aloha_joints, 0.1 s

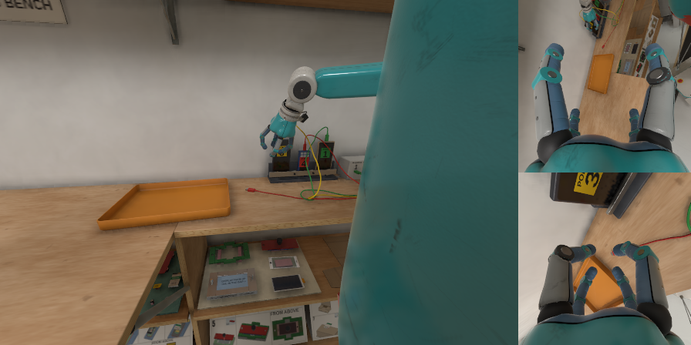R joints -20 86 16 115 62 -65 -95, 395 -584 158, 49 -24 -84, -37 81 -45, 38, tips 0 -26 123, 25 0 123, 0 26 123, -25 0 123. L joints 73 45 -20 122 -77 76 -89, 343 41 443, 6 -83 -55, -100 -2 -9, 126, tips 0 73 123, 73 0 123, 0 -73 123, -73 0 123. Torso joints 467. Base. Head -57 20. Camera 126 -78 281, 51 -79 -34, -84 -54 0
[1.269, 0.783, -0.351, 2.124, -1.346, 1.332, -1.554, 1.00, 0.000, 0.073, 0.123, 0.073, 0.000, 0.123, 0.000, -0.073, 0.123, -0.073, 0.000, 0.123, -0.342, 1.508, 0.281, 2.006, 1.077, -1.134, -1.661, 0.30, 0.000, -0.026, 0.123, 0.025, 0.000, 0.123, 0.000, 0.026, 0.123, -0.025, 0.000, 0.123, 0.467, 0.000, 0.000, 0.000, -1.001, 0.350]

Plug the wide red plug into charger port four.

[1.269, 0.784, -0.351, 2.124, -1.346, 1.332, -1.555, 1.00, 0.000, 0.073, 0.123, 0.073, 0.000, 0.123, 0.000, -0.073, 0.123, -0.073, 0.000, 0.123, -0.287, 1.455, 0.238, 1.993, 1.083, -1.121, -1.548, 0.31, 0.000, -0.026, 0.123, 0.026, 0.000, 0.123, 0.000, 0.026, 0.123, -0.025, 0.000, 0.123, 0.467, 0.000, 0.000, 0.000, -1.000, 0.350]
